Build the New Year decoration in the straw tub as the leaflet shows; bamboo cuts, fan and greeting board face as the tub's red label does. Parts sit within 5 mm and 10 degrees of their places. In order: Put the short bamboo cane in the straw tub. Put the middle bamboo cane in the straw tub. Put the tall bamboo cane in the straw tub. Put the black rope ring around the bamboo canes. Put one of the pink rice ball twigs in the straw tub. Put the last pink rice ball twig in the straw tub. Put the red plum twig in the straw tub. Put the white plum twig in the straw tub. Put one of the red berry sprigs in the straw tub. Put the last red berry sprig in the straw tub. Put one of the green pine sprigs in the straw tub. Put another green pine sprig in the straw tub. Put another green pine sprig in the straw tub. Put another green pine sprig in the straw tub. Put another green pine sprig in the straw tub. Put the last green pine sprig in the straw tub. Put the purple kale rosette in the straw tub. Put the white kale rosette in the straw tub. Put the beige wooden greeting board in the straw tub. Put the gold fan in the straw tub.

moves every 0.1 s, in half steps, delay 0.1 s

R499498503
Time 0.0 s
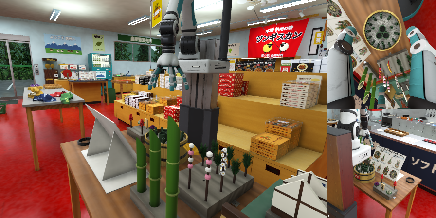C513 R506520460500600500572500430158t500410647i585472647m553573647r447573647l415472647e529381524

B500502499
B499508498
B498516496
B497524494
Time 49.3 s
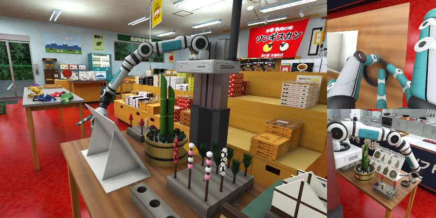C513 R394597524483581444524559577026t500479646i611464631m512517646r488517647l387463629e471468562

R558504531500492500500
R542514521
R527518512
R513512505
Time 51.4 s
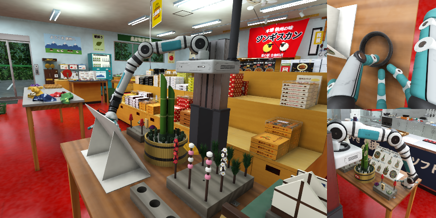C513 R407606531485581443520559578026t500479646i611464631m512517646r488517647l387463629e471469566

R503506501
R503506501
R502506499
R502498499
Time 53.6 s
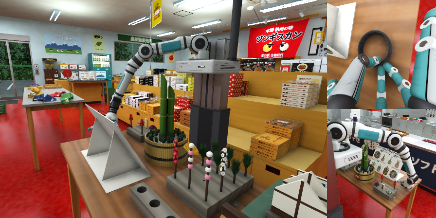C513 R407608531486581443520559578009t500484647i612464630m507509647r494508648l387463629e472471567

Rl503501503
Ri500500499m498499499
hold
hold
R502482499504500498500
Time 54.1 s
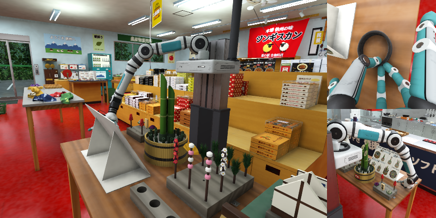C513 R407608531486581443520559578008t500486647i607465634m507509647r493509647l390464631e472471567

R502468499505500498500
R502462499506500499500
R503462501508500499500
R502460499508500499500
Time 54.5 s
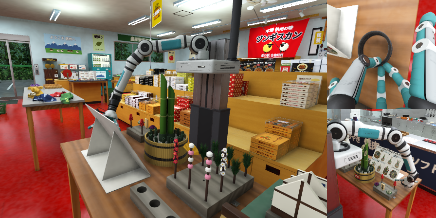C513 R407603531486583445520556580008t500486647i607465635m507509647r493509647l390464632e471465565

R502460499505500498500
R500452504504498498500
R498440510
R495422522
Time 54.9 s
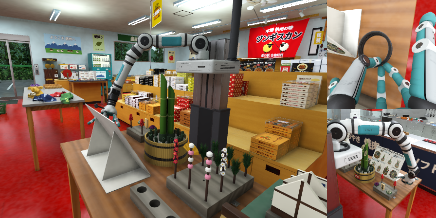C513 R407594532488585449520552583008t500486647i607465635m507509647r493509647l390464632e471455564

R492408530
R491408533
R494418531
R499436522
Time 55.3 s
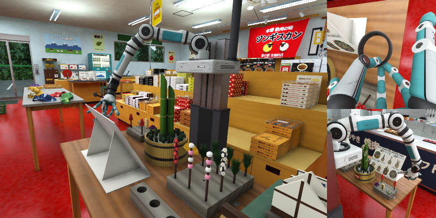C513 R405575537487585449520552583008t500486647i607465635m507509647r493509647l390464632e473440568

R502456514
R503476507
hold
R502498499
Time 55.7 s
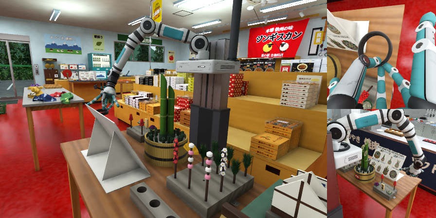C513 R404565541488585449520552583008t500486647i607465635m507509647r493509647l390464632e475432570

hold
hold
B499505500
B496514500
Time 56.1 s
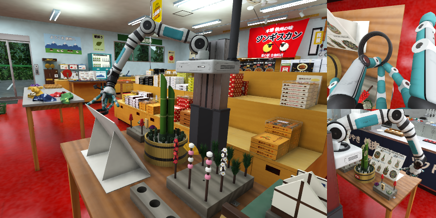C513 R404565541488585449520552583008t500486647i607465635m507509647r493509647l390464632e475432570

B493524500
B491533500
B489541500
B487548499
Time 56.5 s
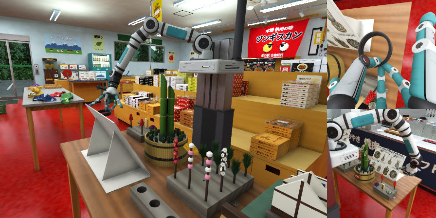C513 R412565535488585449520552583008t500486647i607465635m507509647r493509647l390464632e483431563

B485553499
B484556500
B484558500
B485558499
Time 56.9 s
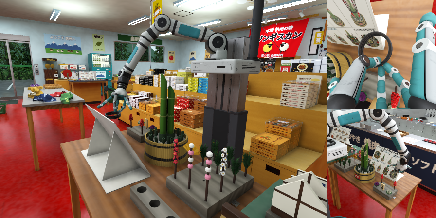C513 R431565520488585449520552583008t500486647i607465635m507509647r493509647l390464632e502432549

B485557499
B485554500
B486549500
B488542500
